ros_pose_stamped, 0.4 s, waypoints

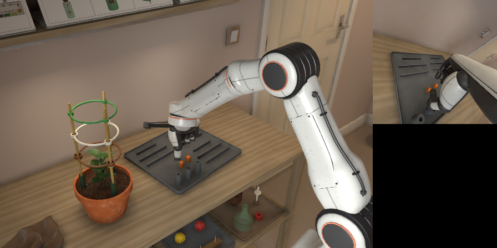R 723 -111 83, 5 -5 -100, 71 -70 7, 23, tips 23 35 155, 24 97 157, 9 62 105, -14 57 94, -30 55 84. Camera -91 653 887, 61 -60 -52, -70 -71 1
pose: {position: {x: 0.7235, y: -0.1105, z: 0.0826}, orientation: {x: 0.922, y: 0.386, z: 0.012, w: 0.033}}
gripper: {position: 0.0227}
thumb: {thumb_x: 0.0233, thumb_y: 0.0353, thumb_z: 0.1551}
index: {index_x: 0.0238, index_y: 0.0971, index_z: 0.1569}
middle: {middle_x: 0.0092, middle_y: 0.0616, middle_z: 0.1055}
ring: {ring_x: -0.0140, ring_y: 0.0572, ring_z: 0.0937}
little: {little_x: -0.0299, little_y: 0.0554, little_z: 0.0842}

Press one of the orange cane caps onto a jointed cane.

pose: {position: {x: 0.7243, y: -0.1727, z: 0.0546}, orientation: {x: 0.934, y: 0.355, z: 0.010, w: 0.034}}
gripper: {position: 0.0228}
index: {index_x: 0.0238, index_y: 0.0972, index_z: 0.1568}
middle: {middle_x: 0.0092, middle_y: 0.0615, middle_z: 0.1056}
ring: {ring_x: -0.0147, ring_y: 0.0576, ring_z: 0.0932}
little: {little_x: -0.0297, little_y: 0.0559, little_z: 0.0844}
